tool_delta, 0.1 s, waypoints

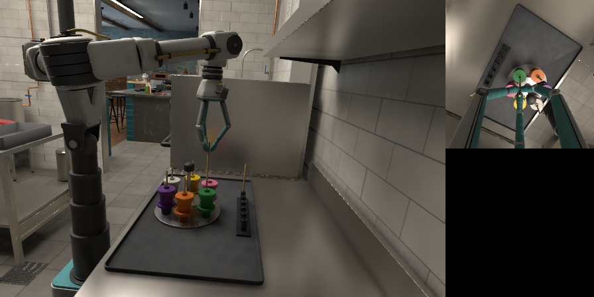R -28 216 788, 0 100 0, -100 0 6, 3, tips 0 -8 199, 7 4 199, -7 4 199. Base. Camera 462, 2 26 96, 100 -6 0

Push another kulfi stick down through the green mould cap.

R500500516500500500497t500502500i497500499m502499499 B500500500
